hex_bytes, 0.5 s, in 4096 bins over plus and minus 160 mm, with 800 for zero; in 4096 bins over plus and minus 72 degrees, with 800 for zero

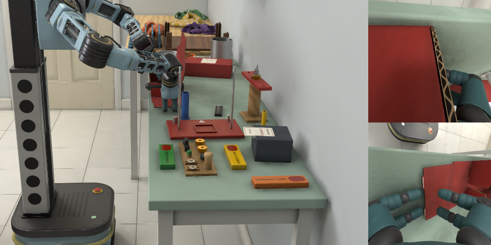R -45 640 1890, -4 86 50, -8 -51 86, 24, tips 18 -20 109, 19 20 109, -19 20 109, -19 -20 109. L -53 634 2229, 55 82 14, -13 -7 99, 3, tips 19 7 108, 19 -13 105, -19 -12 107, -19 8 108. Base. Camera 644, 1 35 94, 100 -2 0

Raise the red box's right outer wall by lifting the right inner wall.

7FB8B18367AA80C7FFC7F8008018108008008008008008008007FE80D800800800800800800FFF800800800800800800800800800800800800800800800
